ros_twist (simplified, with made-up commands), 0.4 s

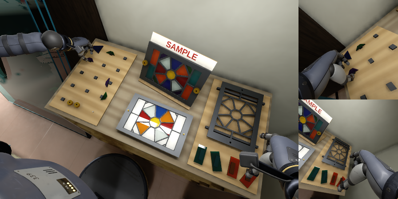R 460 -402 249, 0 0 -100, 100 0 0, 72, tips 15 -12 123, 15 106 124, 6 44 74, -10 40 66, -21 39 60. L 560 390 52, 0 0 -100, -99 -15 0, 20, tips 15 -23 124, 15 -71 125, 6 -43 74, -10 -40 66, -22 -39 60. Base. Camera 270 -194 708, 34 25 -91, 54 -84 -3

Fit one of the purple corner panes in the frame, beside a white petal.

right_twist: {linear: {x: 0.000, y: 0.000, z: 0.000}, angular: {x: 0.00, y: 0.00, z: 0.00}}
right_gripper: {position: 0.072}
right_thumb: {thumb_x: 0.000, thumb_y: 0.000, thumb_z: 0.000}
right_index: {index_x: 0.000, index_y: 0.000, index_z: 0.000}
right_middle: {middle_x: 0.000, middle_y: 0.000, middle_z: 0.000}
right_ring: {ring_x: 0.000, ring_y: 0.000, ring_z: 0.000}
right_little: {little_x: 0.000, little_y: 0.000, little_z: 0.000}
left_twist: {linear: {x: 0.001, y: 0.011, z: -0.013}, angular: {x: -0.01, y: 0.00, z: 0.03}}
left_gripper: {position: 0.020}
left_thumb: {thumb_x: 0.000, thumb_y: 0.000, thumb_z: 0.000}
left_index: {index_x: 0.000, index_y: 0.000, index_z: 0.000}
left_middle: {middle_x: 0.000, middle_y: 0.000, middle_z: 0.000}
left_ring: {ring_x: 0.000, ring_y: 0.000, ring_z: 0.000}
left_little: {little_x: 0.000, little_y: 0.000, little_z: 0.000}
cmd_vel: {linear: {x: 0.000, y: 0.000}, angular: {z: 0.000}}
